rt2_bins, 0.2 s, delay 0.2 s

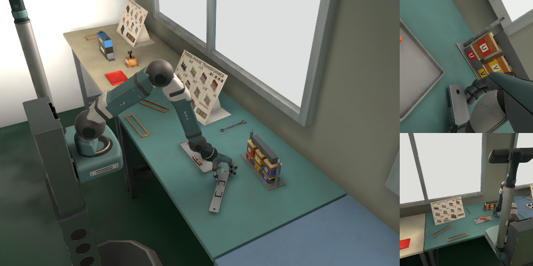R 556 -193 870, -1 -24 -97, 100 -7 1, 56, tips 17 11 125, 23 83 126, 6 81 125. Base. Camera -128 -1201 1994, 39 71 -59, 87 -49 -1

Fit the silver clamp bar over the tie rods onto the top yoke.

0 128 128 128 105 126 151 113 129 128 127 128 128 128 128 128 128 128 128 128
